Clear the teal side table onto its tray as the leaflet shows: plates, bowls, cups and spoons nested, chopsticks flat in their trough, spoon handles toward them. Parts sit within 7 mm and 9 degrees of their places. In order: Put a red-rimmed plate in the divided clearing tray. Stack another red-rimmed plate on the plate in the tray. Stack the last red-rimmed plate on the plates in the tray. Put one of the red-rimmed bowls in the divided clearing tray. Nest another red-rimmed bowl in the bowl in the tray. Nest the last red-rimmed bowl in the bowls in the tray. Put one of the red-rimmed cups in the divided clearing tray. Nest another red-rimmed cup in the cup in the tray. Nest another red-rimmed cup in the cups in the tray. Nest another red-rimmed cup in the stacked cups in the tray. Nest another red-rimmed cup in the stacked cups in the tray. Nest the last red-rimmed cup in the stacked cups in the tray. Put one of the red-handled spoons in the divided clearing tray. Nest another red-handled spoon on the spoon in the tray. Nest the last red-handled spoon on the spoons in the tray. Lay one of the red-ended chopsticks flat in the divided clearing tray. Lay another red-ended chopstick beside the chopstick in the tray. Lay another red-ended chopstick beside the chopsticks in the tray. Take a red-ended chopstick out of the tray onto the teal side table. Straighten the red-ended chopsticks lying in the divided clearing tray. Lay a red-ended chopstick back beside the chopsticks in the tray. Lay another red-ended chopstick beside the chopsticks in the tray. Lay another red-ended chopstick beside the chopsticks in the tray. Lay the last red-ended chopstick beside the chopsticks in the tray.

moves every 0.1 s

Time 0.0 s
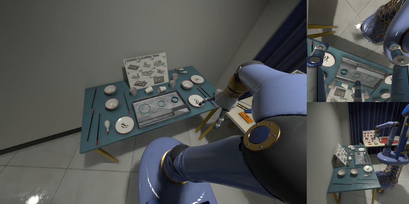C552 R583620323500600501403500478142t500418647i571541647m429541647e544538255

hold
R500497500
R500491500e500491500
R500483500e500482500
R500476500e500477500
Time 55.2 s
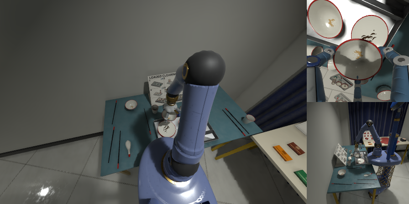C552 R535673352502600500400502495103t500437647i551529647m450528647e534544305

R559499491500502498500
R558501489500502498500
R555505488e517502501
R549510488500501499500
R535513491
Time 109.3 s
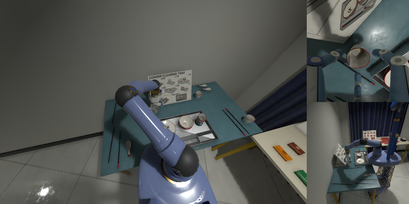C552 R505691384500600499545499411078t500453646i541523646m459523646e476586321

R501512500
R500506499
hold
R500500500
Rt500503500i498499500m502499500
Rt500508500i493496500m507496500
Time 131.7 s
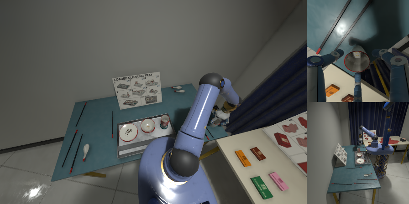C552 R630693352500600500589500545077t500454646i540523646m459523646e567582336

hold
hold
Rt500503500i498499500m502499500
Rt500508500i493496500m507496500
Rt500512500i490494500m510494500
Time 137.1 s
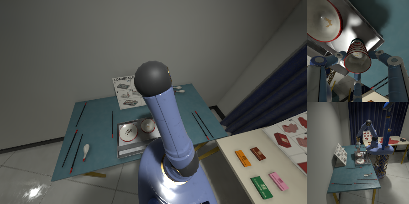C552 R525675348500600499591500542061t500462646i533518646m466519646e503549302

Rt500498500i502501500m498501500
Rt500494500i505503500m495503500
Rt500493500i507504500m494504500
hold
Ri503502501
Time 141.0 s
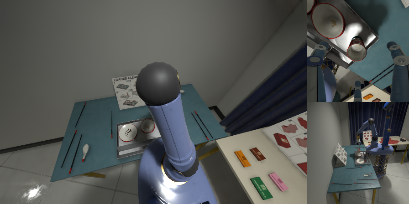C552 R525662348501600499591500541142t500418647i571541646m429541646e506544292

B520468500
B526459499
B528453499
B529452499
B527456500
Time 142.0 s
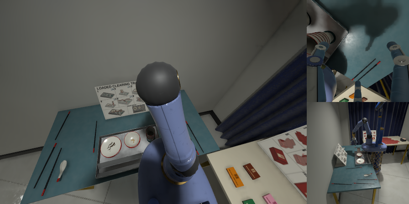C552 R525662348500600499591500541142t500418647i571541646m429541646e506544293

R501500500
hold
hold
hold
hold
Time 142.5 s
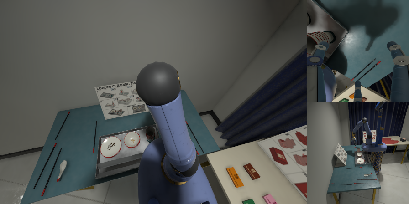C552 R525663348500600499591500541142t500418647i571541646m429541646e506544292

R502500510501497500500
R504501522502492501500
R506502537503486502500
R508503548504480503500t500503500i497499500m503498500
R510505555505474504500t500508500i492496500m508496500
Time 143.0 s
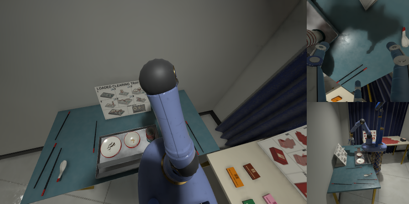C552 R527664365497600503579501562142t500420647i569540647m431540647e507548303

R510508558506470506500t500512500i490494500m511494500
R510511559507468507500t500511500i490494500m510494500e520523545
R510513558506468508500t500508500i490494500m510494500e523528546
R510516557505468509500t500506500i490494500m510494500e527534548
R510520557504468509500t500505500i490494500m510494500
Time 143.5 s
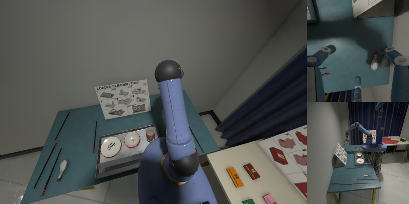C552 R532670396480598505532502595108t500435647i553530647m448530647e517562327

R510525555503468510500t500506500i490494500m510494500
R509530553502468510500t500507500i490494500m510494500
R507536546501470509500t500508500i490494500m510494500
R505539537501474508500t500509500i490494496m510494496
R503535522501484506500t500509499i490494491m511494491
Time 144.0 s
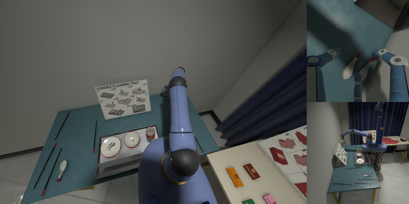C552 R535687419466594491480502598076t500447647i537521645m463521645e535597349

R502526510t500509500i489494488m511494488
R500514503t500509498i490494490m510495490
Rt500511493i490495494m509495494
Rt500512489i492496498m507496498
Rt500512488i497498499m503498499
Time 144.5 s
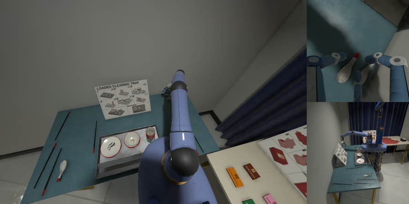C552 R536692421465593492478500598042t500465638i522513633m477513633e539606352

Rt500511493i498499500m503499500
Rt500508497
Rt500506499m501499500
R500500500t500495502i497498498m503498498
Rt500495502i495497498m504497498
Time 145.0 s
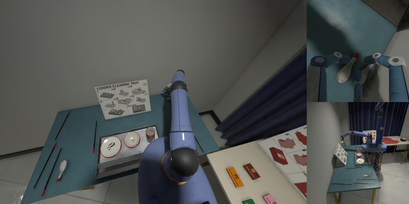C552 R536692421465593492478500598034t500471634i520512632m480511632e539606352

Rt500503499i500499500m499500500
Rt500506498i502501501m498501501
hold
hold
R500510500
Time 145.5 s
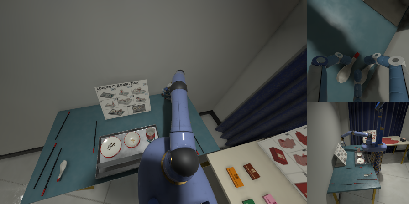C552 R536692421465593492478500598032t500476633i521512633m479512632e539606352

R500520500500501500500
R500527500
R500527500
R500522500
R501515500
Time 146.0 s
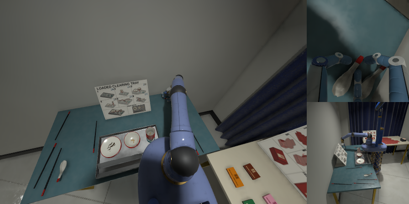C552 R535704421465593492479501598032t500476633i521512633m479512632e540615353

R501508500
hold
hold
Rt500503500i498499500m502499500
Rt500505500i496498500m504498500
Ri496498500
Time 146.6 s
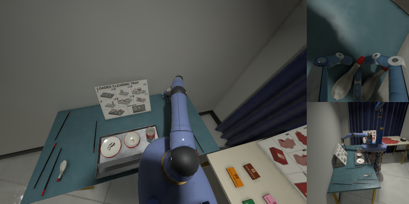C552 R536706421465593492479500598028t500478633i519511633m481511632e540617353

Rt500504500i496498500m504498500
Rt500503500i496498500m504498500
Rt500503500i496497500m504498500
Rt500504500i496497500m504497500
Rt500499500i496497500m504497500
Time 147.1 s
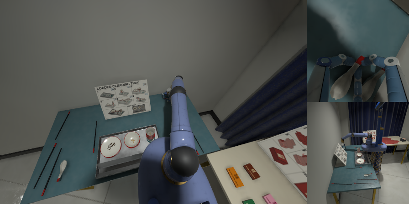C552 R536706421465593492479500598017t500483633i514508633m486508633e540617353

Ri495497500m504497500
Ri495497500m505497500
Ri495497500m505497500
Ri495497499m505497499
Ri495497499m505497499
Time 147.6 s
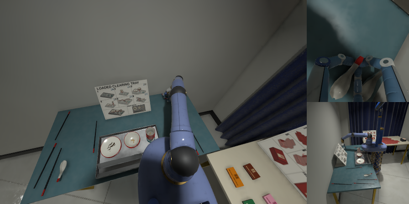C552 R536706421465593492479500598008t500481633i507504633m493504633e540617353

Rt500503499i498499498m502499498
R500499500t500505498i496498497m504498497
R500494500
R500489500
R500487500
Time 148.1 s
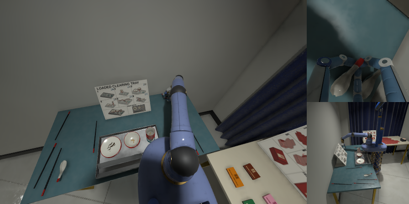C552 R536704421465593492479500598003t500485631i507502633m493503633e540615353

R500488500i495499497
R500492500t500501500m505498497
Rt500501501i497500500m502500500
Rt500504501m503499500
Rt500504501
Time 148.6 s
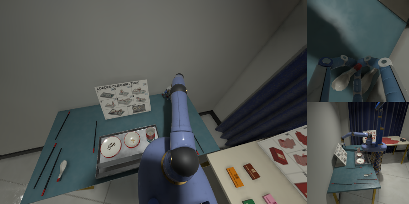C552 R536701421465593492479500598002t500488632i506502633m493503633e540612352

Rt500504501
R500504500t500505500
R500509500t500505500
R500511500t500501499
R500510500t500501498i495498497m505498497
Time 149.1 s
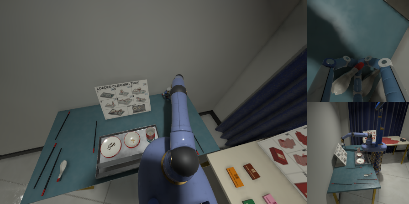C552 R536704421465593492479500598000t500492634i506503634m493504634e540615353

R500507500t500497499i500500498m500500498
Rt500491500i508505498m492505498
Rt500486500i514509499m487508499
Rt500488500m487508500
Ri508505500
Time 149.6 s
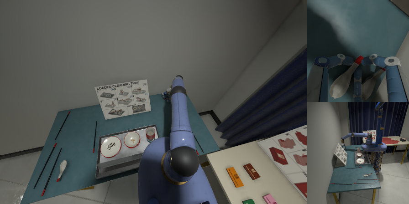C552 R536706421465593492479500598020t500480633i515508633m485508633e540616353

hold
hold
hold
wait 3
R501499500500502500500
R502499500501504500500
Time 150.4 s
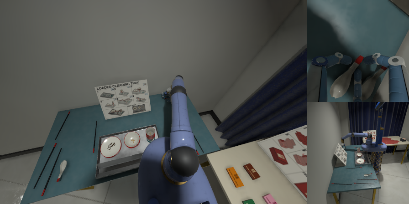C552 R536706421465593493481500598032t500476633i520512633m479512633e540616353

R502499500
R501499499500501500500
hold
Rt500506500i496498500m505497500
R500500500
Rt500505500i496498500m505497500
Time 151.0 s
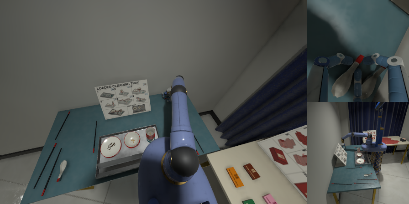C552 R536705421464593494483500599025t500480633i518510633m482510633e540614353

Rt500504500i496498500m505497500
Rt500503500i496498500m505497500
Rt500501500i496497500m505497500
Rt500498499i496497500m500500499
Ri495497500
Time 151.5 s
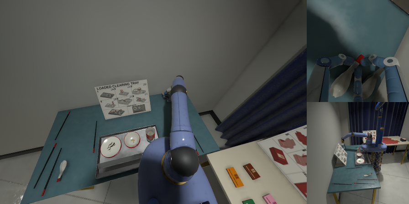C552 R536705421464593494483500599016t500482633i513508633m487508634e540614353

Rt500503499i499499499m503498498
Rt500505498i498499497m506496497
R500497500
R500492500i498498498
R500488500m502498499
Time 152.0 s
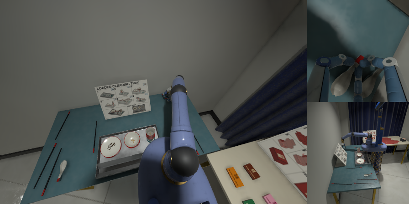C552 R536704421464593494483500599012t500483633i510507631m490507632e540613352

R500486500
R500489500e496494500
hold
hold
Ri500498500m501497499
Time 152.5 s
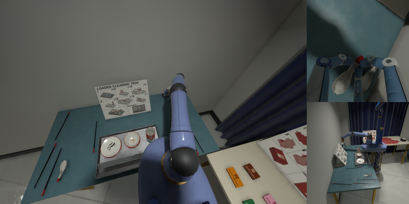C552 R536700421464593494483500599012t500483632i510507631m490507632e539610352

hold
R500495500
R500487500
R500477500
R500469499
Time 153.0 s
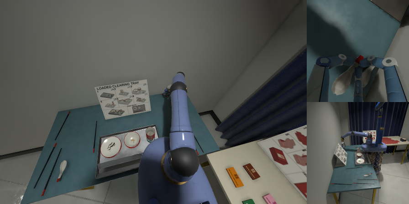C552 R536695421464593494483500599012t500483633i511507632m490507632e538607352

R500468500
R500474500
R500484500
hold
R500498500
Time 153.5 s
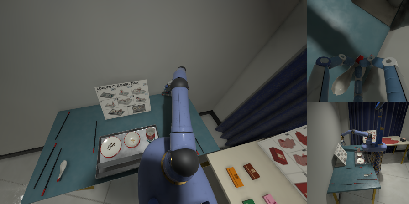C552 R536684421464593494483500599012t500483633i511507632m490507632e538600350

hold
hold
B497500500
B488502500
B475504500
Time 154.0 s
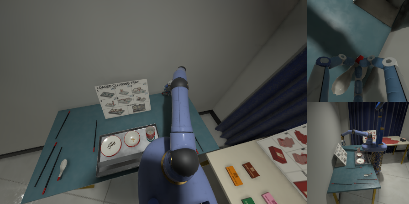C552 R536684420464593494483500599012t500483633i511507632m490507632e538600351

B462506500
B452508500
B444509499
B439510499
B437511499
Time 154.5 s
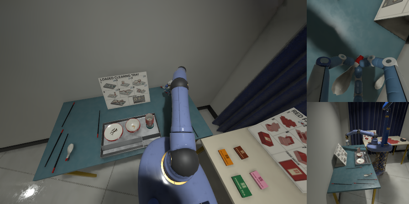C552 R536684421464593494483500599012t500483633i511507632m490507632e538600354

B438511500
R500500500 B442509500
B450508500
B460507499
B472505500
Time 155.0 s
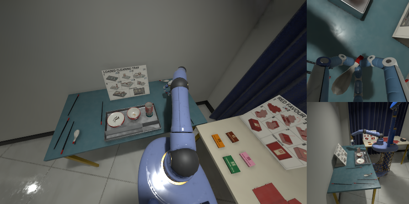C552 R536684421464593494483500599012t500483633i511507632m490507632e538600352

B486502500
hold
hold
hold
hold
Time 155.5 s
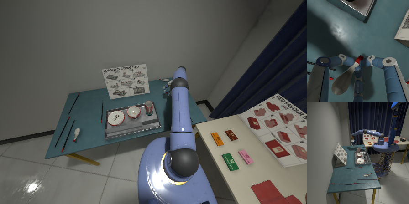C552 R536684421464593494483500599012t500483633i511507632m490507632e538600351

hold
R500494492
R499488481t500504498m502497498
R497489465500499501500
R495494452499499502500
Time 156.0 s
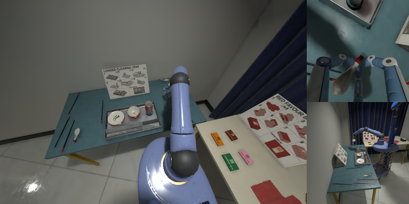C552 R535681411464593494482499598012t500483633i511507632m490507632e536588347

R492497443499498502500
R489498440499498502500
R484499440499498502500
R480499442498498503500e491469476
R474499445498498503500
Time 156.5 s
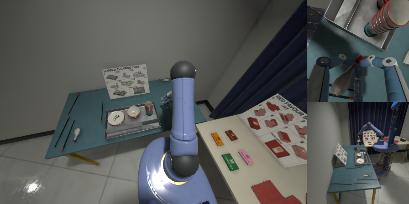C552 R527680380460591493480498598012t500483633i511507632m490507632e532566333

R468499449498497503500
R462500453
R457500457499498502500
R453502461499498503500
R451504465499498503500
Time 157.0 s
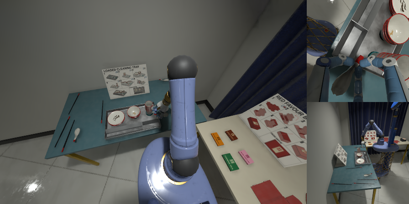C552 R505681357456590491476498597012t500483633i511507632m490507632e526555322

R453510470499498503500
R457515474499498502500e485504502
R470518482e488508508
R483517490e493510510
R494510496500500501500
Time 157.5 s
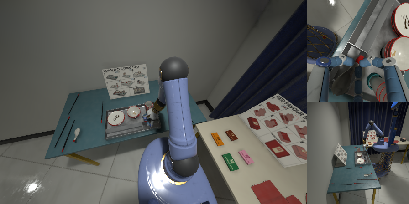C552 R489688347455589489474499597012t500483633i511507632m490507632e520557323

hold
R500500500
hold
R500501500
R500508501500500502500
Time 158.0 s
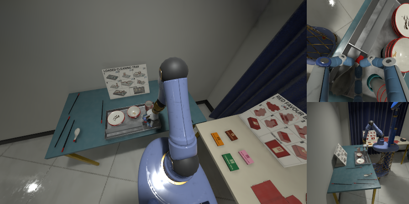C552 R489690346454588489474498597012t500483633i511507632m490507632e520558324

R500516502499501503500
R500520502
R500520500
R500517499
R500512500
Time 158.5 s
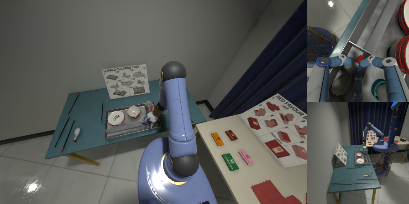C552 R488699347452587489475499597012t500483633i511507632m490507632e522566332

R501506500
Rt500503499i500499500m501497499
Rt500501500m500499500
Rt500499500i501500500m499500500
Ri501501500m499501500
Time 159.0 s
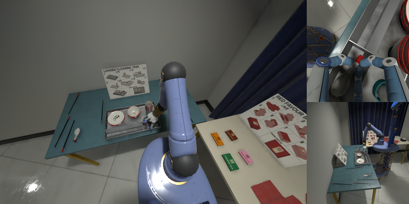C552 R489700347452587489475499597014t500482633i511507632m490508632e523567333

Rt500498499i502501500m498501500
Rt500498500i503501500m497501500
Rt500496500i503502500m497502500
Rt500498500i504502500m496502500
Rt500500499m496502500
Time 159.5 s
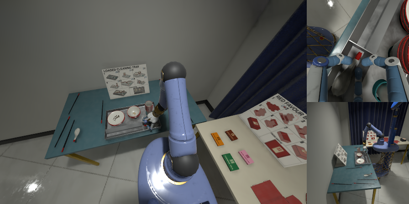C552 R489700347452587489475499597022t500478633i515509632m486510632e523567333

Rm496501500
Rm497501501
Rt500501500m497501501
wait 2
R500491501
R500481501m498502501
R503472502m500501500
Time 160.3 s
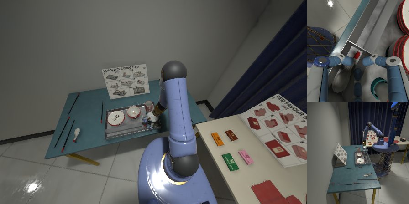C552 R489696347452587489475498597024t500480632i516510632m482510632e522564330

R508466506t500497500i503502500m498501500
R520462516501500499500t500496500i504502500m497501500
R530461526502500498500
R538466534502501497500
R540473540502501497500
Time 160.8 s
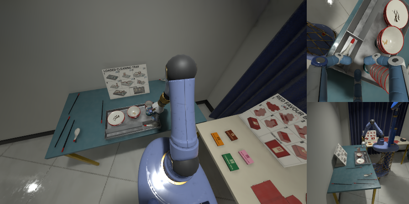C552 R501677357454588492476496597031t500476632i520512632m479512633e525553319

R538480546502501497500e504505508
R533486552502501497500
R522493558502501497500
R513499562503501497500
R502507563503501497500
